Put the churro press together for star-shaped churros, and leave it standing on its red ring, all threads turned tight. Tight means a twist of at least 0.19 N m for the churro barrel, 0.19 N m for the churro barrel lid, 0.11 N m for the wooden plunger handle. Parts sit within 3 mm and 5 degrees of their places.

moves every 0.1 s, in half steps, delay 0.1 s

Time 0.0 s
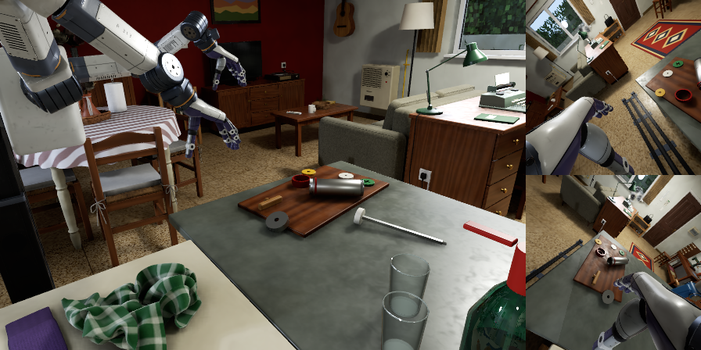C522 R464570463500600500582500557096t515488623i521606624m504606625r487607622l472604602e398471402 L468545569500600500418500443096t515512623i521394624m504394625r487393622l472396602e383525599

hold
B500500499
B501500496
B503500492
B505500488
B507500484
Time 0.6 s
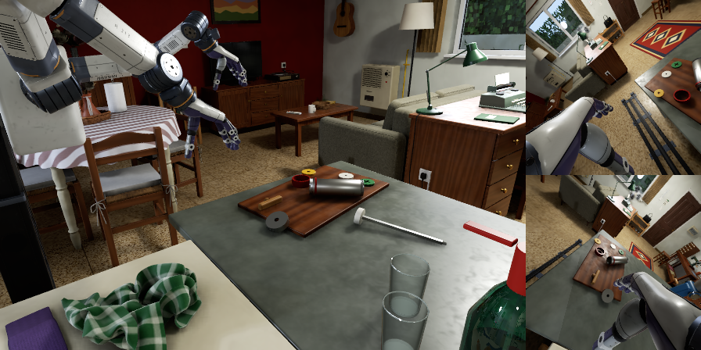C522 R464569461500600500583500556096t515488623i521606624m504606625r487607622l472604602e397471401 L470545567500600500417500444096t515512623i521394624m504394625r487393622l472396602e386525599

B508500480
B510500476
B512501472
B515502469
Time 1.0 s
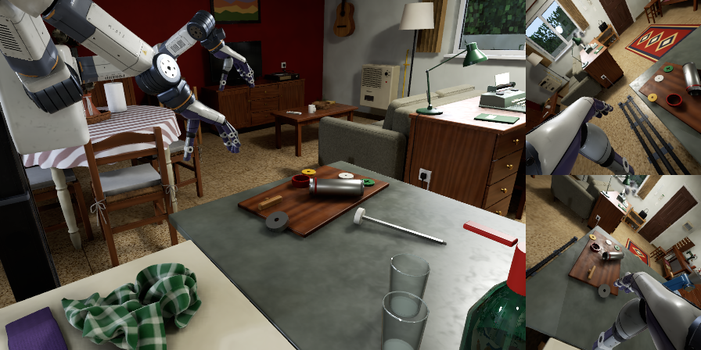C522 R464569454500600500587500550096t515488623i521606624m504606625r487607622l472604602e393471399 L477545560500600500414500450096t515512623i521394624m504394625r487393622l472396602e397525597

B517501465
B519502462
B522504458
B525504455
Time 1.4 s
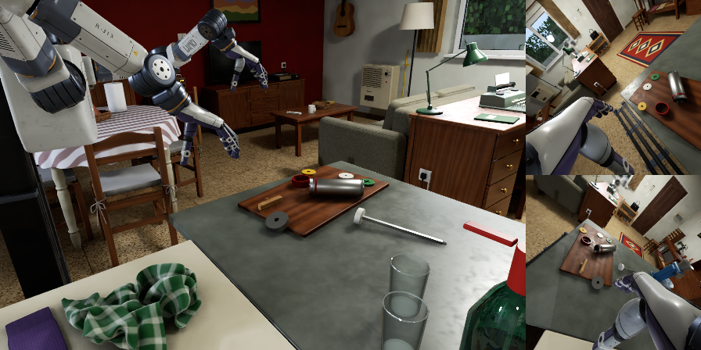C522 R465570445500600500592500540096t515488623i521606624m504606625r487607622l472604602e388471397 L490545548500600500409500460096t515512623i521394624m504394625r487393622l472396602e415525594

B528506451
B531508448
B534509446
B537512443
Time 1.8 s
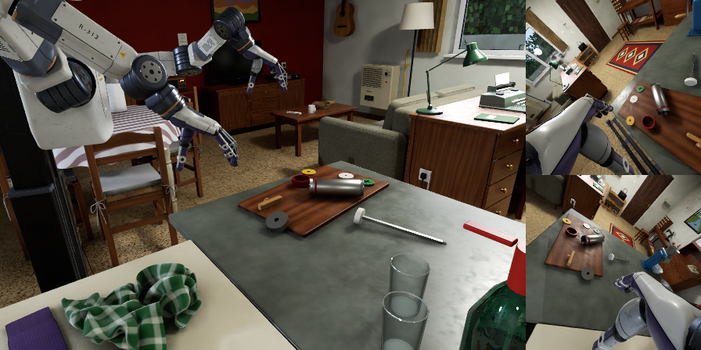C522 R465569435500600500596500528096t515488623i521606624m504606625r487607622l472604602e384471398 L503545534500600500404500472096t515512623i521394624m504394625r487393622l472396602e432525590

B540516440
B542519438
B545522435
B547525433
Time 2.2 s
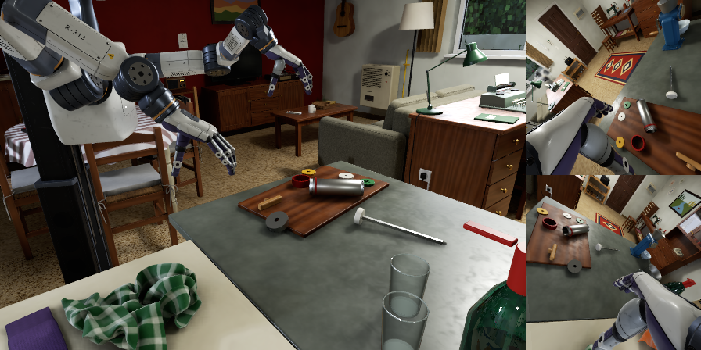C522 R464569425500600500600500507096t515488623i521606624m504606625r487607622l472604602e376471407 L522545514500600500400500492096t515512623i521394624m504394625r487393622l472396602e468525582

B548530432
B549535430
B551539428
B550543428
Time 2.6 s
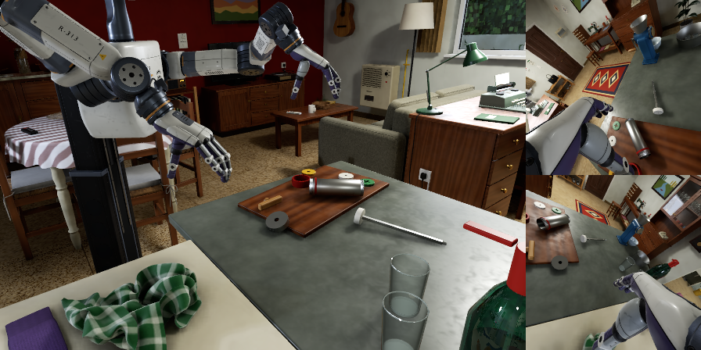C522 R463570421500600501599500489096t515488623i521606624m504606625r487607622l472604602e373472418 L536545498500600500401500511096t515512623i521394624m504394625r487393622l472396602e492525577

B548547426
B548552424
B546556424
B544561423
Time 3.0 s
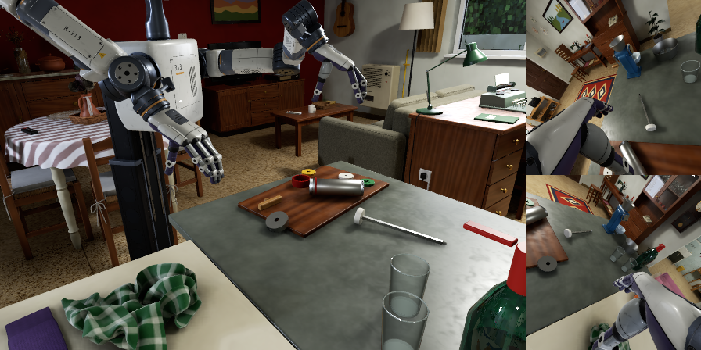C522 R459570424500600500593500464096t515488623i521606624m504606625r487607622l472604602e372472447 L549545480500600500407500536096t515512623i521394624m504394625r487393622l472396602e530525566

B540563423
B537565424
B533568423
B528569424
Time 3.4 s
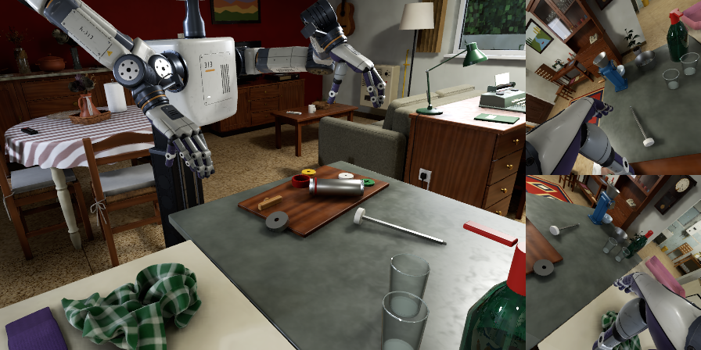C522 R455569435500600500582500443096t515488623i521606624m504606625r487607622l472604602e375472480 L555545469500600500418500557096t515512623i521394624m504394625r487393622l472396602e557525558

B524569424
B519569425
B515569426
B511568426
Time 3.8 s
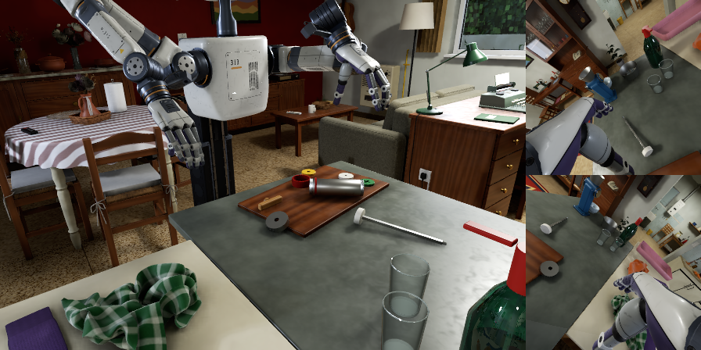C522 R450569451500600500569500428096t515488623i521606624m504606625r487607622l472604602e379472507 L555545464500600500431500572096t515512623i521394624m504394625r487393622l472396602e571525552

B507566428
B503563430
B499560431
B496556434
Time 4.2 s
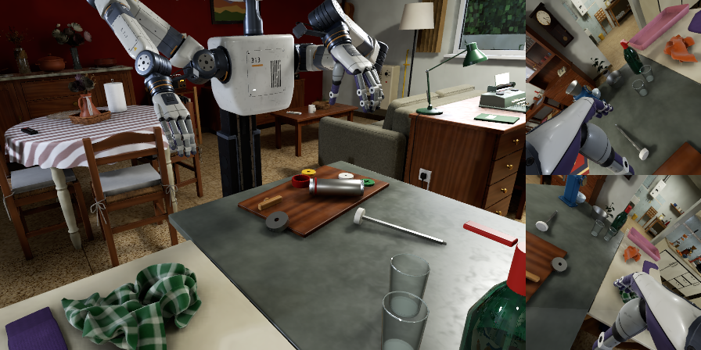C522 R444569474500600500552500414096t515488623i521606624m504606625r487607622l472604602e387472544 L549545463500600500448500586096t515512623i521394624m504394625r487393622l472396602e585525546

B494553436
B492549438
B490545440
B489541443
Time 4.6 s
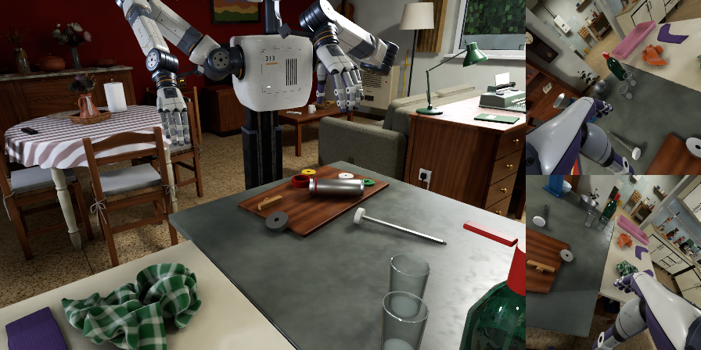C522 R437569502500600500531500405096t515488623i521606624m504606625r487607622l472604602e398471586 L537545468500600500468500595096t515512623i521394624m504394625r487393622l472396602e591525540

B488537446
B488534448
B488530452
B488526455
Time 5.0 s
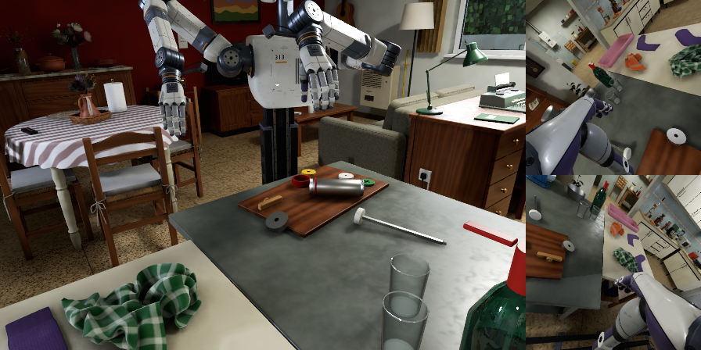C522 R432569525500600500515500401096t515488623i521606624m504606625r487607622l472604602e407471614 L526545475500600500484500599096t515512623i521394624m504394625r487393622l472396602e590525538

B488523458
B489520462
B490517465
B491514469
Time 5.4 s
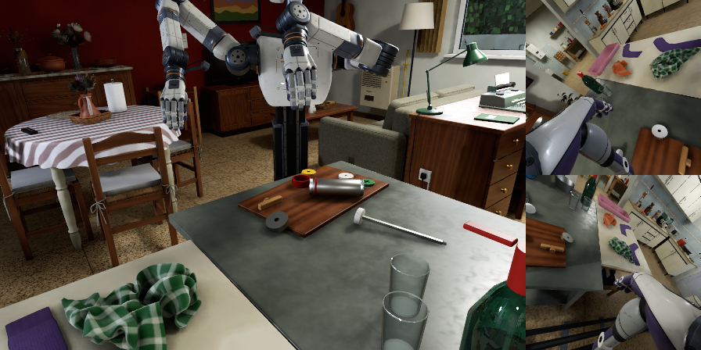C522 R429569544500600500503500400096t515488623i521606624m504606625r487607622l472604602e414471634 L515545482500600500497500600096t515512623i521394624m504394625r487393622l472396602e586525536

B492512473
B493510476
B495508480
B496506484
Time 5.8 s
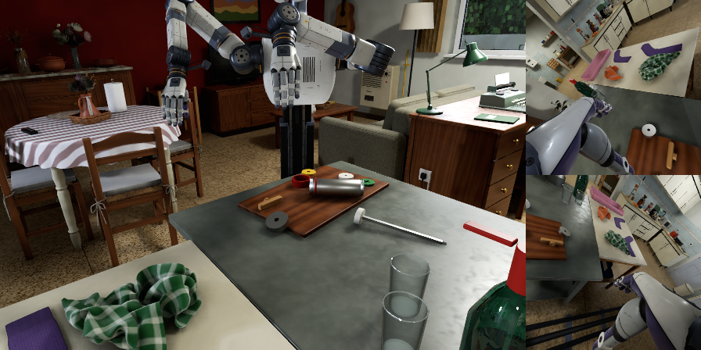C522 R426569555500600500495500400096t515488623i521606624m504606625r487607622l472604602e418471646 L507545487500600500505500600096t515512623i521394624m504394625r487393622l472396602e583525536

B496504488
B497503492
hold
hold
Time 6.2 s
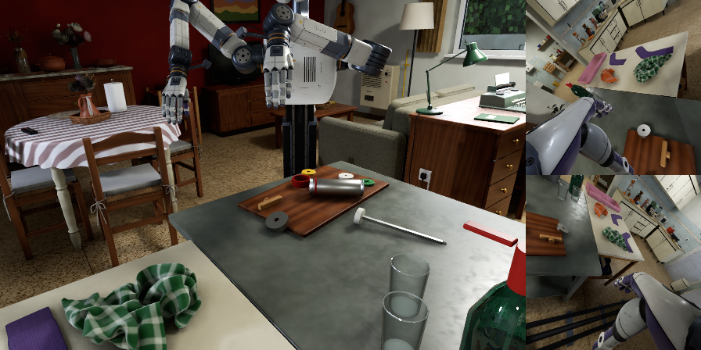C522 R425569560500600500492500400096t515488623i521606624m504606625r487607622l472604602e420471650 L504545490500600500508500600096t515512623i521394624m504394625r487393622l472396602e582525536

hold
hold
hold
hold
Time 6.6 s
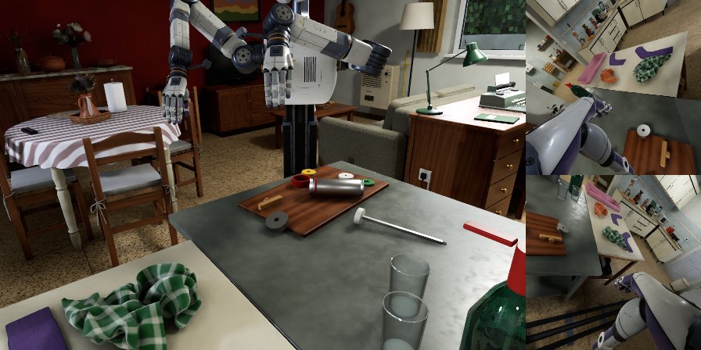C522 R425570560500600500492500400096t515488623i521606624m504606625r487607622l472604602e420471650 L504545489500600500508500600096t515512623i521394624m504394625r487393622l472396602e582525536

hold
hold
hold
hold
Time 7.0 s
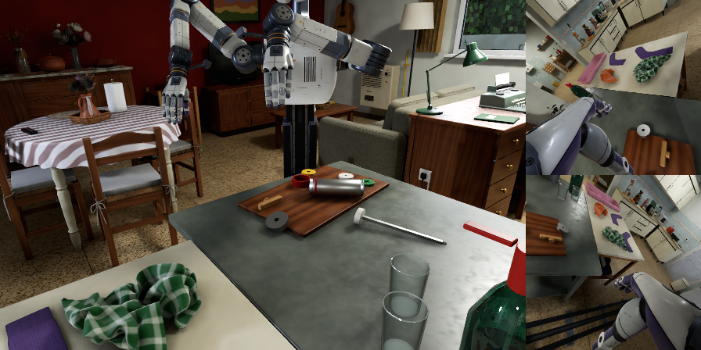C522 R425569560500600500492500400096t515488623i521606624m504606625r487607622l472604602e420471650 L504545489500600500508500600096t515512623i521394624m504394625r487393622l472396602e582525536

Ri501500500r500489501l500498501
Ri502500500m501500500r500458494l502476507
Rm502500500r502436467l506446496
Ri502500500m502500500r503448447l507438468
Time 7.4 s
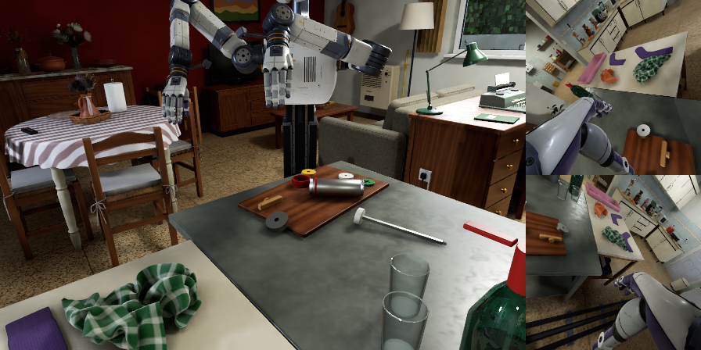C522 R425570560500600500492500400096t515488623i522605624m504606625r487591622l472598605e420471650 L504545489500600500508500600096t515512623i521394624m504394625r487393622l472396602e582525536

Rr502475456l504461454
Rl502488462
hold
Rr500501495l501501494
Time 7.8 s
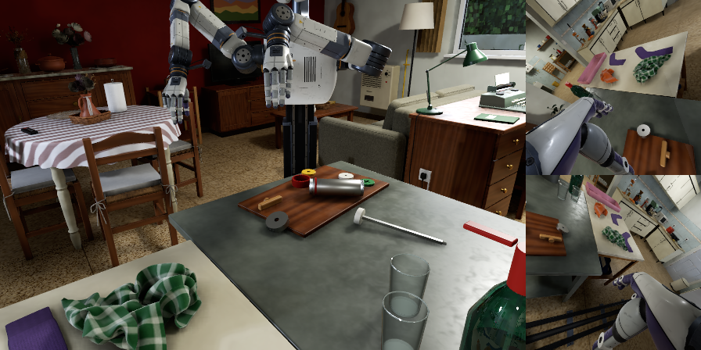C522 R425570560500600500492500400096t515488623i524605624m506606625r490539571l478539565e420471650 L504545489500600500508500600096t515512623i521394624m504394625r487393622l472396602e582525536

Rl500500498e490514510
Re475538526
Re467556535
Re467562535
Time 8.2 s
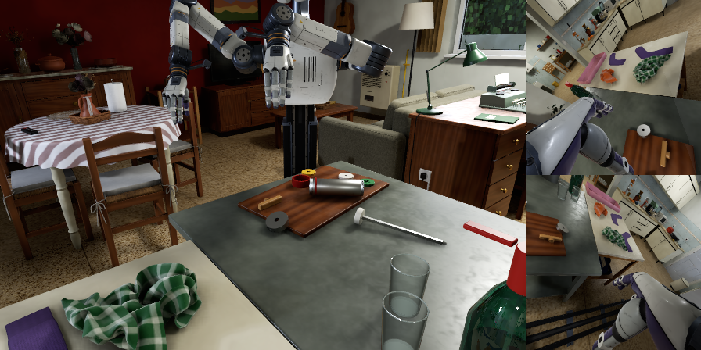C522 R425569560500600500492500400096t515488623i524605624m506606625r490540567l479539560e418475652 L505545489500600500508500600096t515512623i521394624m504394625r487393622l472396602e582525536

Re469562531
R500500500e472562526
Re475560523
Re478560521
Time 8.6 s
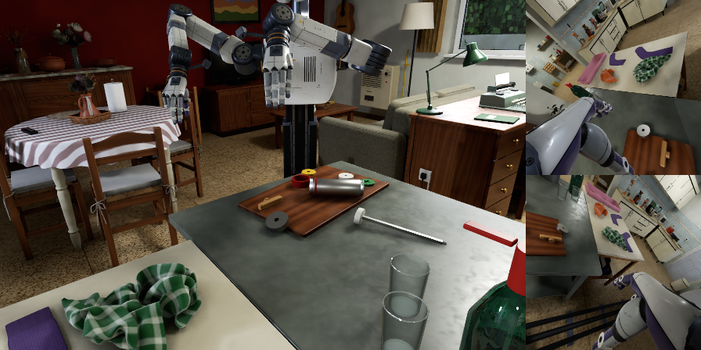C522 R425569560500600500492500400096t515488623i524605624m506606625r490540566l478539560e410491660 L504545489500600500508500600096t515512623i521394624m504394625r487393622l472396602e582525536

Re481558515
Re483558514
Re485554510
Re486552509
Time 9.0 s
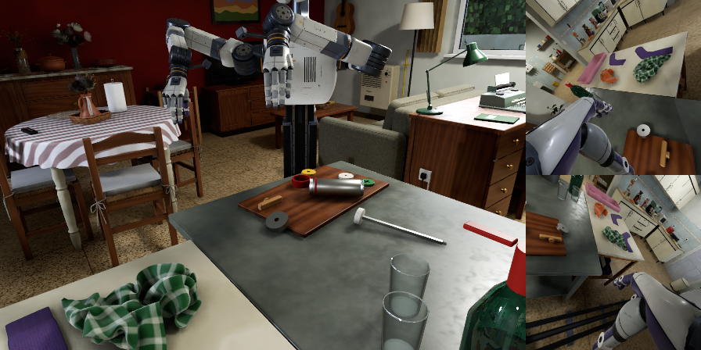C522 R425570560500600500492500400096t515488623i524605624m506606625r490540566l478539560e406503663 L504545489500600500508500600096t515512623i521394624m504394625r487393622l472396602e582525536

Re488550505
Re490550503
Re491548502
Re493546501
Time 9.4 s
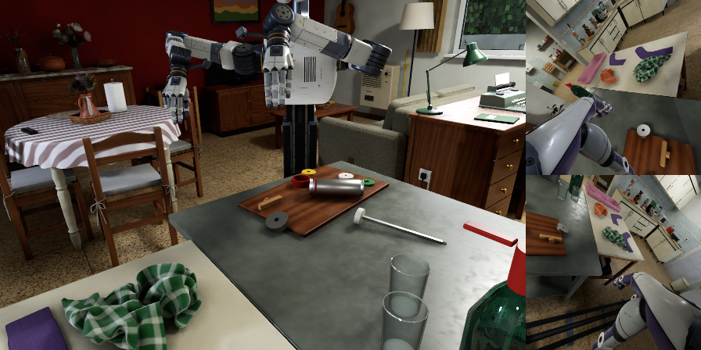C522 R425569560500600500492500400096t515488623i524605624m506606625r490540566l478539560e404514664 L504545489500600500508500600096t515512623i521394624m504394625r487393622l472396602e582525536

R502500499t500503501i500496501m500496500e493544498
R511502488t500512501i500485501m500488500e489530483
R524506475m500488500e482518463
R546512455t500513500i500489500m500488500
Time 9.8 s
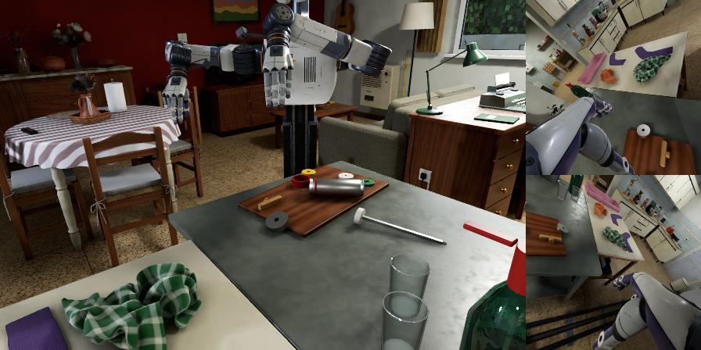C522 R426570559500600500492500400094t515492624i524600626m506602625r490540566l478539560e403520663 L504545490500600500508500600096t515512623i521394624m504394625r487393622l472396602e582525536

R563514438t500510500m500490500
R578516431t500506500i500496500m500495500
R585516430498502501500t500504500i500499500m500499500
R590516433t500513500i499494500m500495500r500500498l501500499
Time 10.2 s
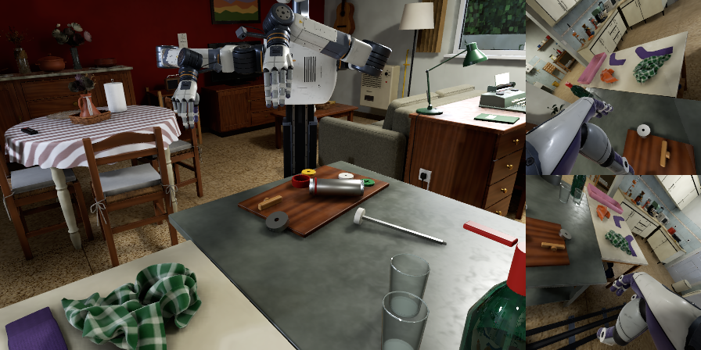C522 R441573546500600500492500400067t515506624i524588626m506588625r490540566l478539560e395526636 L504545489500600500508500600096t515512623i521394624m504394625r487393622l472396602e582525536

R596516437t500504500i500499500m500498500r500500499l501500500
R597516441t500498500
R598516443t500494500r500500501e532534360
R599518447e543526366
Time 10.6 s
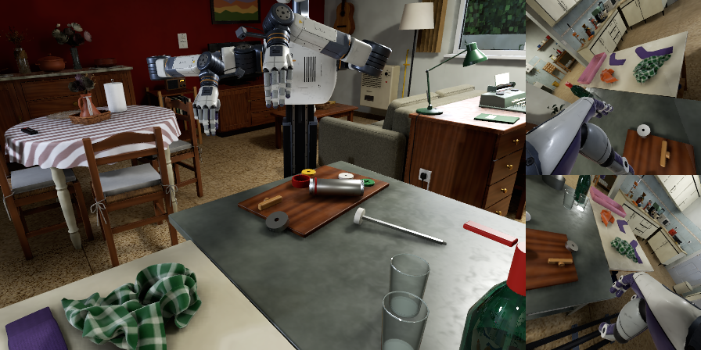C522 R461576533500600500491500400061t515510624i524586626m506586625r490540566l479539559e399535606 L504545489500600500508500600096t515512623i521394624m504394625r487393622l472396602e582525536

R600516451501502502500e552528371
R602516457e564532380
R603518459e570528390
R603520462e576524401
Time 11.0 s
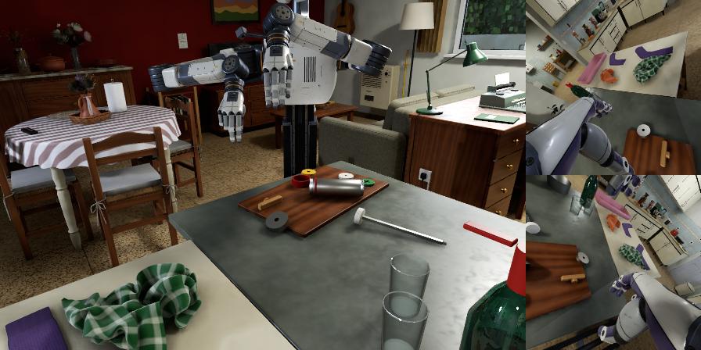C522 R482580523499600501490501401063t515508624i524586626m506586625r490540566l479539560e412541581 L504545489500600500508500600096t515512623i521394624m504394625r487393622l472396602e582525536

R607520463e586524406
R607520466e589522416
R606522472e592518427
R607524476498502501500e597518433
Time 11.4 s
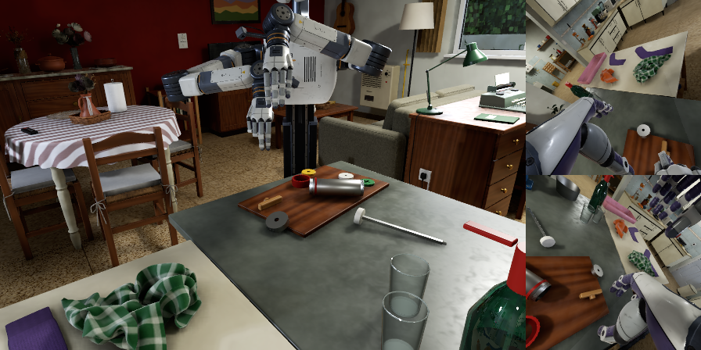C522 R505584515499600501490501401063t515508624i524586626m506586625r490540566l479539560e430545562 L504545489500600500508500600096t515512623i521394624m504394625r487393622l472396602e582525536

R609524478e599518441
R608526481e600518451
R608528486e600518461
R607532492e601518469
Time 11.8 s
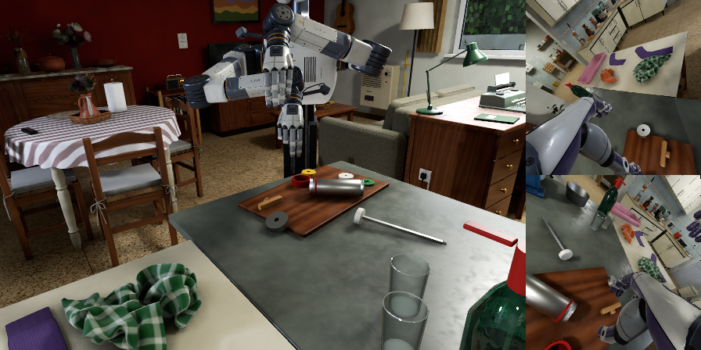C522 R528590511498600501489501401063t515508624i524586626m506586625r490540566l479539560e452549552 L504545489500600500508500600096t515512623i521394624m504394625r487393622l472396602e582525536

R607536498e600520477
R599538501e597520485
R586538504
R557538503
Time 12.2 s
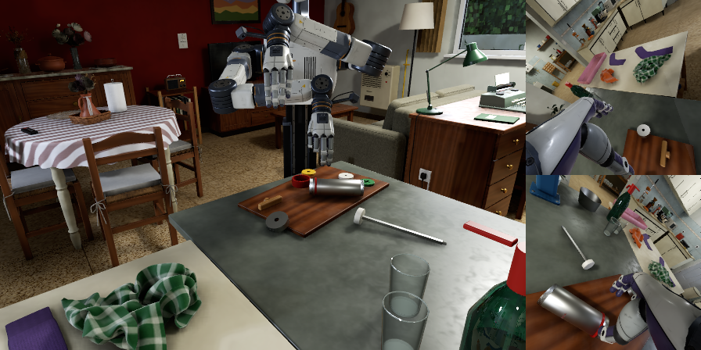C522 R547596511498600501489500401063t515508624i524586626m506586625r490540566l479539560e468552548 L504545489500600500508500600096t515512623i521394624m504394625r487393622l472396602e582525536

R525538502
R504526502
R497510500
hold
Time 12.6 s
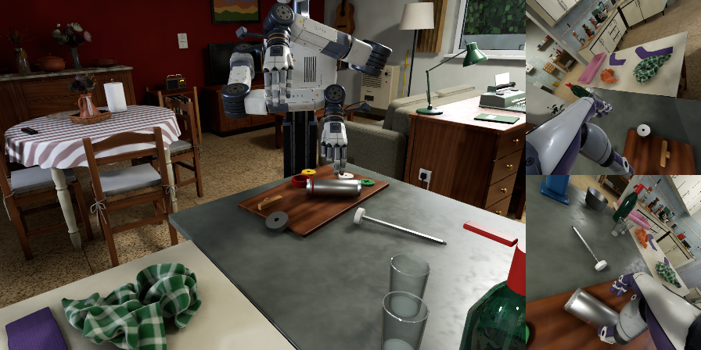C522 R555604511498600500489500401063t515508624i524586626m506586625r490540566l479539560e475556549 L504545489500600500508500600096t515512623i521394624m504394625r487393622l472396602e582525536

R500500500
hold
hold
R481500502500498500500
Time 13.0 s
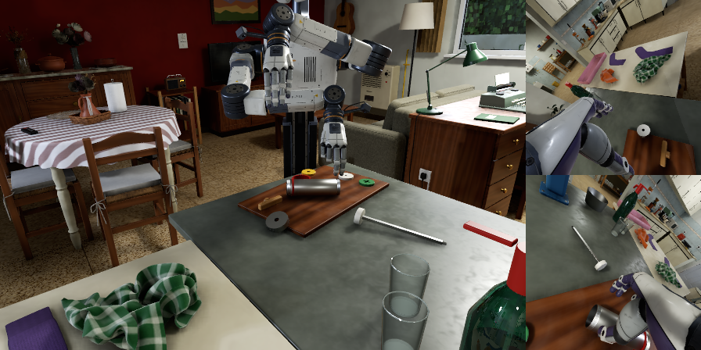C522 R555604511498600500489500401063t515508624i524586626m506586625r490540566l479539560e475556549 L504545489500600500508500600096t515512623i521394624m504394625r487393622l472396602e582525536

R460500505500496500500
R434500505500492500500e428492507
R423500507500490500500
R431500508500490500500
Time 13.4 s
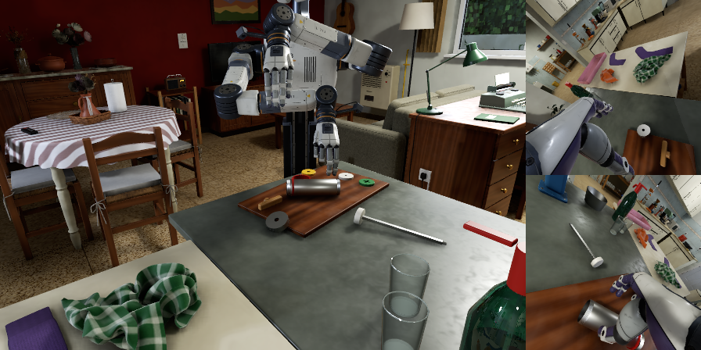C522 R545604512498600500493500400063t515508624i524586626m506586625r490540566l479539560e462555551 L504545489500600500508500600096t515512623i521394624m504394625r487393622l472396602e582525536

R453500505
R476500502501496502500
hold
hold
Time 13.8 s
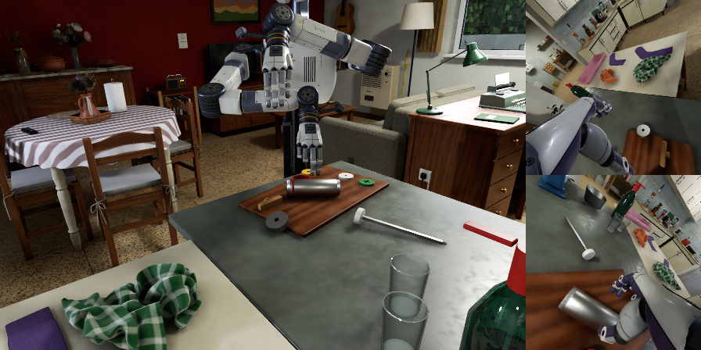C522 R536604513498600500497500400063t515508624i524586626m506586625r490540566l479539560e455555553 L504545489500600500508500600096t515512623i521394624m504394625r487393622l472396602e582525536

hold
R500518500
R500538500
R498554501
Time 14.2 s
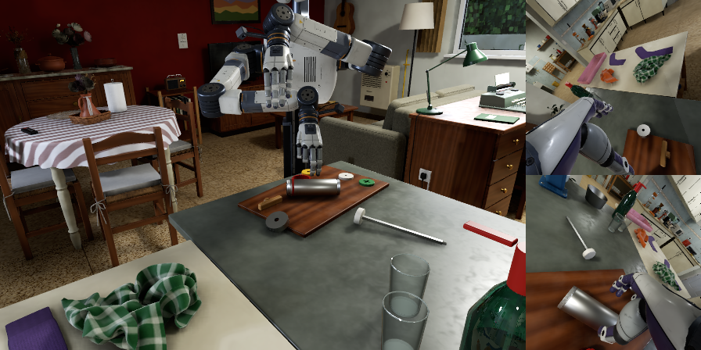C522 R536606513498600500498500400063t515508624i524586626m506586625r490540566l479539560e455557553 L504545489500600500508500600096t515512623i521394624m504394625r487393622l472396602e582525536

R497558500499500498500e499522508
R498556501
R500544500
R500530500
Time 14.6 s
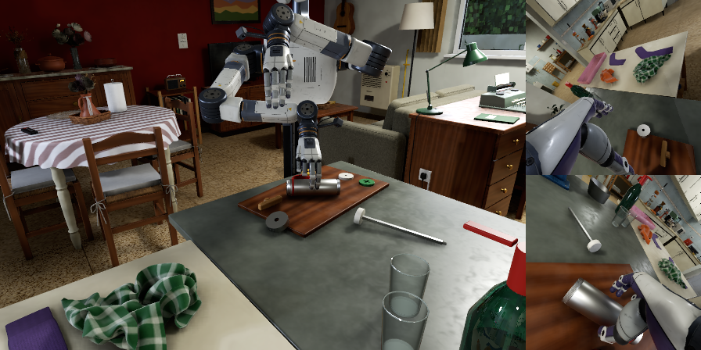C522 R536618513498600500498500400063t515508624i524586626m506586625r490540566l479539560e455562555 L504545489500600500508500600096t515512623i521394624m504394625r487393622l472396602e582525536

R500518500
R500508500
hold
hold
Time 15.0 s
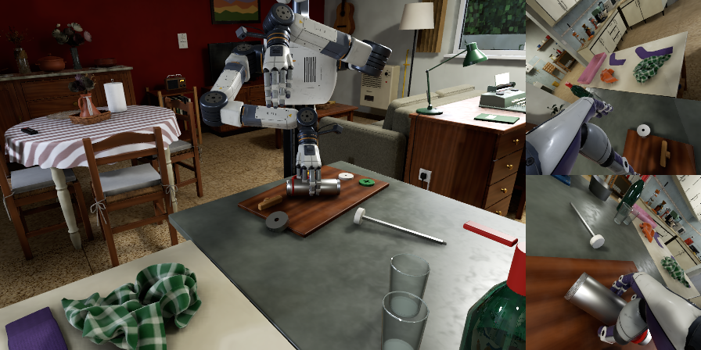C522 R536621513499600500498500400063t515508624i524586626m506586625r490540566l479539560e455563556 L504545489500600500508500600096t515512623i521394624m504394625r487393622l472396602e582525536

Rt500505500i500496500m500495500
hold
Rt500505500i500495500m500495500
Rt500504500i500495500m500495500
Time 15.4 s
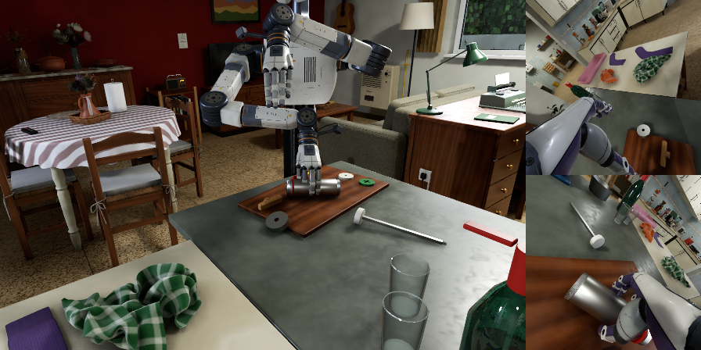C522 R536621513499600500498500400057t515511625i524583626m506583625r490540566l479539560e455563556 L504545489500600500508500600096t515512623i521394624m504394625r487393622l472396602e582525536

Rt500504500i500495500m500495500
Rt500504500i500495500m501500500
Rt500501500i500499500m500499500
Rt501513498i499494499m500493498r500500498l500500499
